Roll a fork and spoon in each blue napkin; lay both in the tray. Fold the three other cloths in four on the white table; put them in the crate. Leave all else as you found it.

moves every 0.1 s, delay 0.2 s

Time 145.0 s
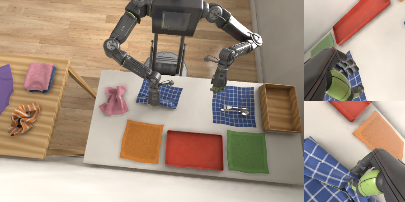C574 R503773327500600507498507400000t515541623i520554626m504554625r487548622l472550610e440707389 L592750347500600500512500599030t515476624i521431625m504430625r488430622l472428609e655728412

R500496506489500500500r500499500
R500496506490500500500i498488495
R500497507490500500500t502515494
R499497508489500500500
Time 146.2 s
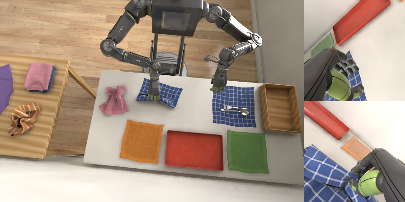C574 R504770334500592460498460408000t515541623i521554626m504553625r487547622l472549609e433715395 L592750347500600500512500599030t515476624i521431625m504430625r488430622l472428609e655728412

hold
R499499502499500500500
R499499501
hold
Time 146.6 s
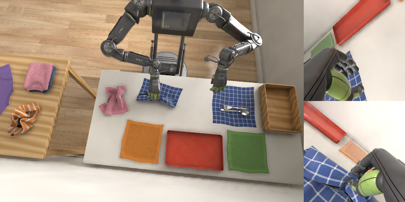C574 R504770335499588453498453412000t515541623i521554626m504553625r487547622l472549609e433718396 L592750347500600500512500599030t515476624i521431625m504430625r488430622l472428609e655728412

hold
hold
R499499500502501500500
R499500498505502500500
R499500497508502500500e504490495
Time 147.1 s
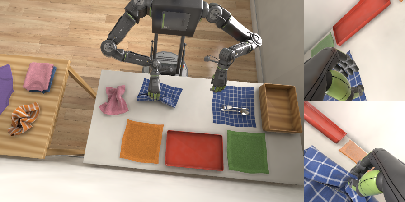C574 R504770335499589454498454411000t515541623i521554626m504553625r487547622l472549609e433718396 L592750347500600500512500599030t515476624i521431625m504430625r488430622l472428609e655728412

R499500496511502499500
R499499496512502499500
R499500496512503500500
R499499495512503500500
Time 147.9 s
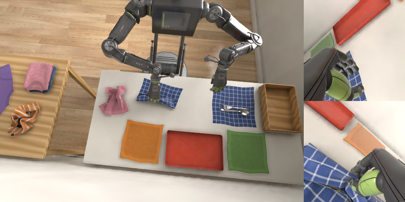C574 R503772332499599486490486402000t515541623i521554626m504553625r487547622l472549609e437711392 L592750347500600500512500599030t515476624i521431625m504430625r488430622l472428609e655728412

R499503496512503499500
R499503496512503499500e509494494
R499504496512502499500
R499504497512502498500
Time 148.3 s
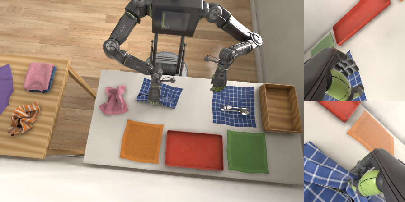C574 R503773330500600502486502401000t515541623i521554626m504553625r487547622l472549609e439710390 L592750347500600500512500599030t515476624i521431625m504430625r488430622l472428609e655728412

R499505498512502498500
R499505498509502499500
R499503499506501499500
hold
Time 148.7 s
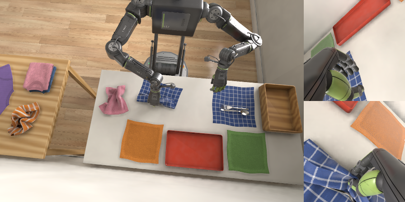C574 R503775329503598519484520403000t515541623i521554626m504553625r487547622l472549609e443709388 L592750347500600500512500599030t515476624i521431625m504430625r488430622l472428609e655728412

R499501501501500500500
hold
hold
Rt502514495
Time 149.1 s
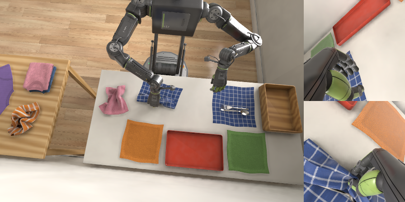C574 R503776329504597524483524404000t515541623i521554626m504553625r487547622l472549609e444710387 L592750347500600500512500599030t515476624i521431625m504430625r488430622l472428609e655728412

R499500501t502507497i500494497m500501499r500505500l499505501
Rt501494500i500506499m500510500r500512501l498512501
Rt500484501i500514499m500512500r500520500l499522500
Rt500482502i500515500m500514501l501517500
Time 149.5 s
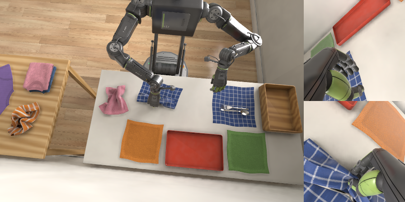C574 R503776329504597524483524404000t515542623i521555626m504555625r487550622l472552610e444710387 L592750347500600500512500599030t515476624i521431625m504430625r488430622l472428609e655728412

Rt500485501m500508501r501507499l502508499
Rt500495500i500504500r500505499l501503499
hold
Rt500501500r500503500
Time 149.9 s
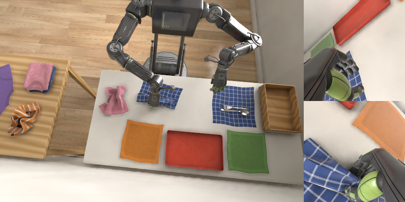C574 R503776329504597523483524404031t515523624i521570626m504569625r488567622l472570610e444710387 L592750347500600500512500599030t515476624i521431625m504430625r488430622l472428609e655728412

R499498500
hold
R499498500
R499498500
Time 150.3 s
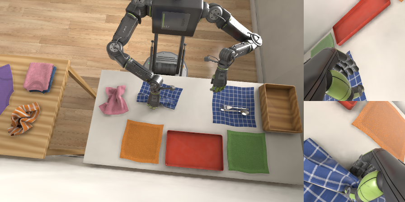C574 R503776329504597523483524404031t515524624i521570625m504569625r488570621l472572609e444710387 L592750347500600500512500599030t515476624i521431625m504430625r488430622l472428609e655728412

R499493500499500500500
R498488500498500501500
R494484502496497500500
R490482505495492500500
R486483507494488499500
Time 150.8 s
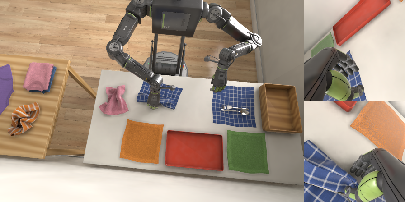C574 R503773328503597522483522404030t515524624i521570625m504569625r488570622l472572609e444708387 L592750347500600500512500599030t515476624i521431625m504430625r488430622l472428609e655728412

R484484510493485499500
R482486512493484499500e472492518
R481486512493484499500
R481486512493484499500
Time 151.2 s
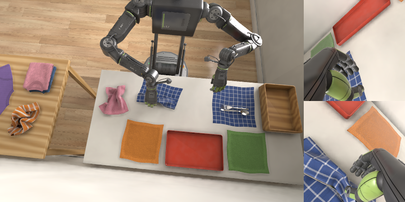C574 R498767331501599514499514401030t515524624i521570625m504569625r488570622l472572609e435706393 L592750347500600500512500599030t515476624i521431625m504430625r488430622l472428609e655728412

R482487511493485499500
R485489509495488499500
R489491507496491499500
R494495504498495500500
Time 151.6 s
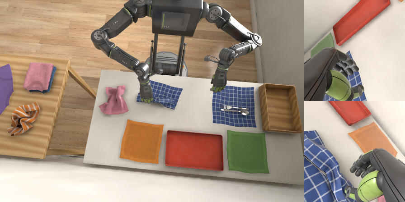C574 R490761335500600503522503403030t515524624i521570625m504569625r488570622l472572609e423703402 L592750347500600500512500599030t515476624i521431625m504430625r488430622l472428609e655728412

hold
hold
hold
hold
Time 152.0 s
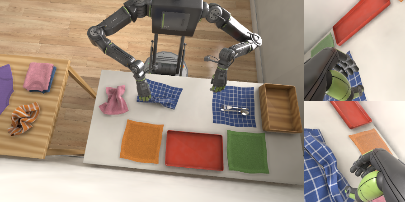C574 R487759337499600500531500405030t515524624i521570625m504569625r488570622l472572609e419703407 L592750347500600500512500599030t515476624i521431625m504430625r488430622l472428609e655728411

Lt500501501i500498501m500501500
Lt500508502i499489502m500508496r500505497l500502500
Lt500521502i497477502m501519479r501520485l503514496
Lt501528500i496473499m502525460r502530464l507531479
Lt501527497i496476496m502516459r502522454l507530461
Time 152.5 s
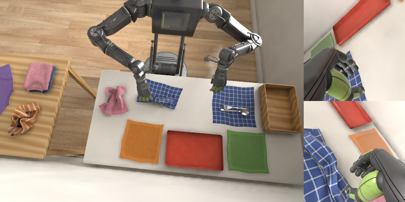C574 R487759337499600500531500405030t515524624i521570625m504569625r488570622l472572609e419703406 L592750347500600500512500599040t514485626i520418628m504441618r488439617l473433608e655728411

Lm501506476r501508463l503515460
Lt500508498m500501491r501501484l500502473
Lm500500495r500500497l500500491
Lr500500498l500500498
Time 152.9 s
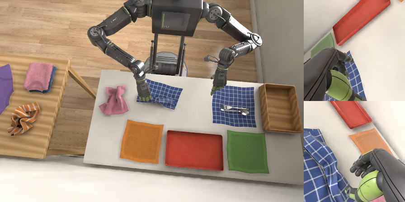C574 R487759337499600500531500405030t515524624i521570625m504569625r488570622l472572609e419703406 L592750347500600500512500599068t515510624i516397625m506457579r490460570l479461567e655728411

Lr500499496l500500498
Rt500498501i500503501m500499499 Lr500500498l500500498
Rt500489502i499513502m501488491r500493497l501497499 Lr500499499
Rt500477501i497525501m501478475r501478482l504483493
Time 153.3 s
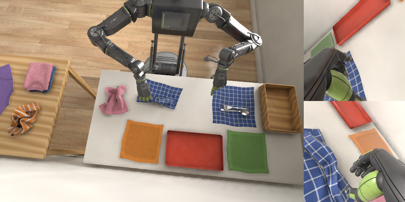C574 R487759337499600500531500405031t515524624i521570625m504569625r488570622l472572609e419703406 L592750347500600500512500599070t515512623i516396624m506457575r490460567l479461561e655728411

Rt500470499i495527499m502479461r502470461l507471477
Rt500475497i495522496m501487465r502480454l506473461
Ri498512497m501496476r501494469l503487462
Ri499505498r501500487l501496478
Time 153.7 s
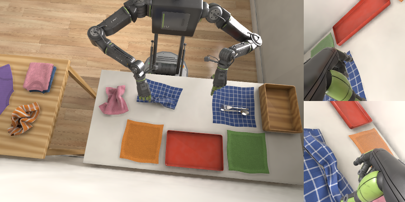C574 R487759337499600500531500405064t515494625i516600625m506544586r490539583l479542585e419703406 L592750347500600500512500599070t515512623i516396624m506457575r490460567l479461560e655728411

Rm500500495
Rr500500498l500500498
Rr500500498l500500498
Rr500500498l500500498
